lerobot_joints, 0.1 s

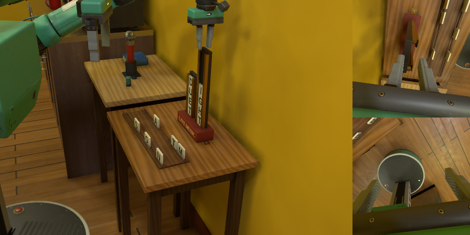R joints 151 41 -116 103 -44 99 -125, 456 -209 447, 0 0 -100, 0 -100 0, 110. L joints 119 18 -107 56 -63 99 -30, 720 157 356, 0 0 -100, -91 -41 0, 24. Torso joints 498. Base. Camera 671 -1078 725, -3 88 -47, 100 4 2
{"right_j1.pos": 150.6, "right_j2.pos": 41.0, "right_j3.pos": -115.5, "right_j4.pos": 102.9, "right_j5.pos": -44.2, "right_j6.pos": 98.5, "right_j7.pos": -125.0, "right_grip.pos": 100, "left_j1.pos": 118.8, "left_j2.pos": 18.3, "left_j3.pos": -107.0, "left_j4.pos": 56.4, "left_j5.pos": -63.4, "left_j6.pos": 99.0, "left_j7.pos": -29.6, "left_grip.pos": 22, "t1.pos": 498.5, "forward.pos": 0.0, "left.pos": 0.0, "turn_left.pos": 0.0}

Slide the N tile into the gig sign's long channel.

{"right_j1.pos": 150.6, "right_j2.pos": 41.0, "right_j3.pos": -115.5, "right_j4.pos": 102.9, "right_j5.pos": -44.2, "right_j6.pos": 98.6, "right_j7.pos": -124.9, "right_grip.pos": 100, "left_j1.pos": 119.3, "left_j2.pos": 17.9, "left_j3.pos": -106.7, "left_j4.pos": 55.7, "left_j5.pos": -63.2, "left_j6.pos": 99.8, "left_j7.pos": -29.7, "left_grip.pos": 22, "t1.pos": 498.5, "forward.pos": 0.0, "left.pos": 0.0, "turn_left.pos": 0.0}
